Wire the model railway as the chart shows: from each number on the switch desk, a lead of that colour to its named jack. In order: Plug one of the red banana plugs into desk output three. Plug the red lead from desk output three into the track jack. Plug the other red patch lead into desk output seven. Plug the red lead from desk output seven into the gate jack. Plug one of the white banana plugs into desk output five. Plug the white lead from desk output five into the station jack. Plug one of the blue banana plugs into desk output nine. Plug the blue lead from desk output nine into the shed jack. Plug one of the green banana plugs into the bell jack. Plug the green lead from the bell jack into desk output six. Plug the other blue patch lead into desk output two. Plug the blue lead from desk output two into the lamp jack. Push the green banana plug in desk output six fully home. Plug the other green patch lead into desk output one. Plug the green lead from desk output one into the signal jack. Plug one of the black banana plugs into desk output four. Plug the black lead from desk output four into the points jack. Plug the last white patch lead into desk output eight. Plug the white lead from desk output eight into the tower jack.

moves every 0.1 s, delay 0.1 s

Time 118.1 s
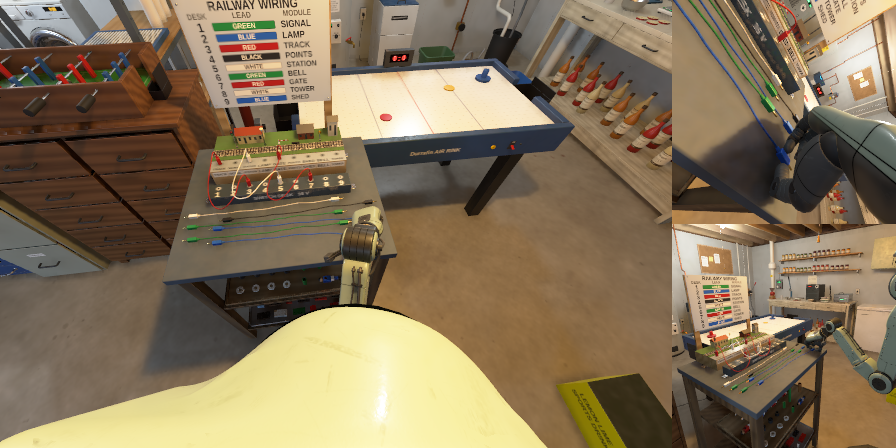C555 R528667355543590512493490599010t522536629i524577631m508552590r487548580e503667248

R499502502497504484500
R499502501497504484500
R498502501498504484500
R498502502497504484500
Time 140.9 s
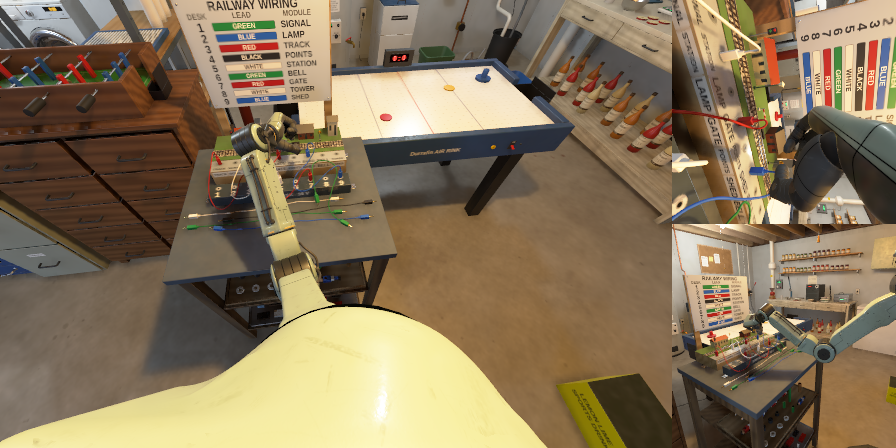C555 R466633426558571540460482590011t522535629i524578631m508553589r487548580e476638308

R469499466495502514500
R467510463495502514500
R467512463495502514500
R469514464494502514500
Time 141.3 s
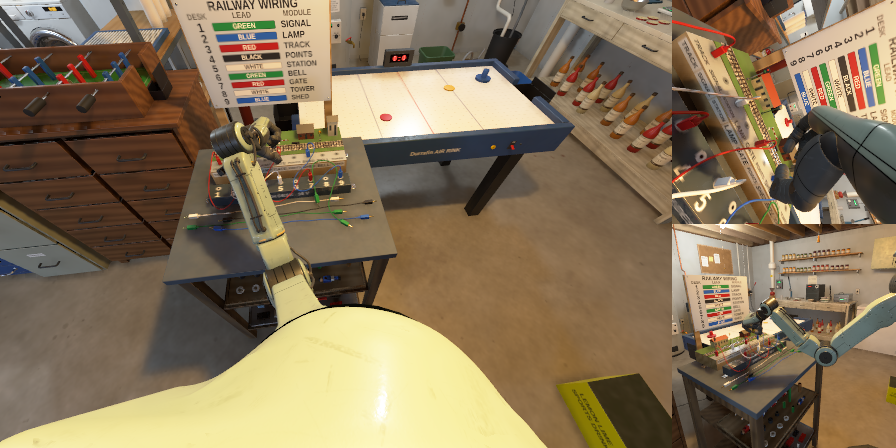C555 R452633411542584534466480592011t522535629i524578631m508553589r487548580e472640305

R468514464494502514500
R467514463494503514500
R468514463495503514500
R468514464495502514500
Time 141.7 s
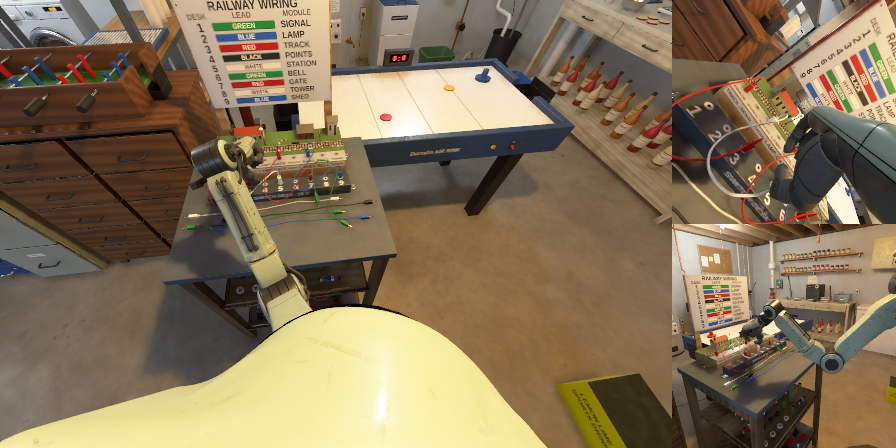C555 R436639394524594526474481594011t522535629i524578631m508553589r487548580e470645297

R468514464494502514500
R468514464494502514500
R467514463495501514500
R468514463495501514500
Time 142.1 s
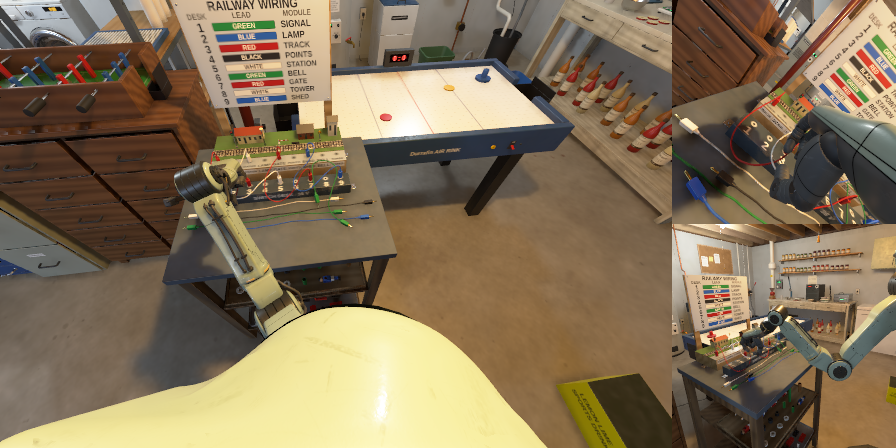C555 R421646378503598518480483596011t522535629i524578631m508553589r487548580e469649288

R468514464495502514500
R468514465494502514500
R469515465494501514500
R474519470495501514500
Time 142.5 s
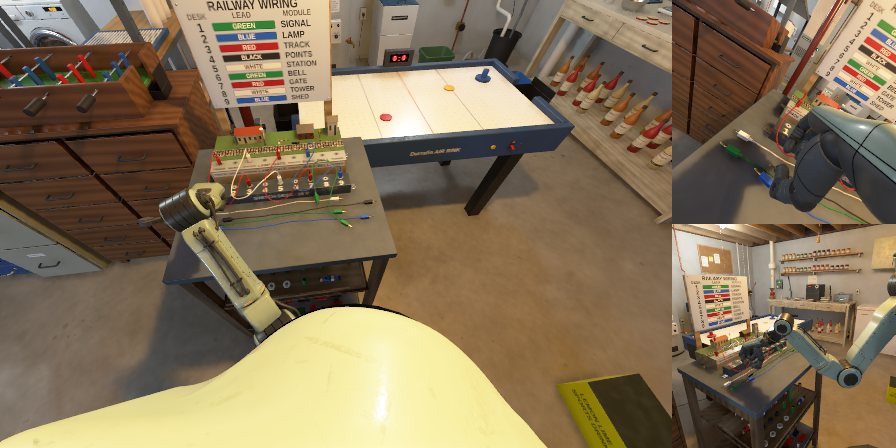C555 R407651363485598512485486598011t522535629i524578631m508553589r487548580e469654278

R481519479496502513500
R490512489497501508500
hold
hold
